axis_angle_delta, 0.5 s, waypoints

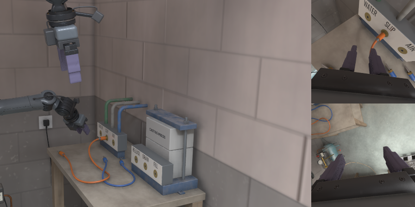R 379 -21 517, 10 22 -97, 35 -92 -17, 94. L 317 782 122, 32 63 -71, 89 -45 0, 32. Base. Camera 524 -992 648, 8 97 -21, 100 -7 3

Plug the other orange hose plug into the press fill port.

left position: -2.9 -1.8 -0.9; rotation: -0.02 0.01 1.00 21.0
base: 0.0 0.0 0.0
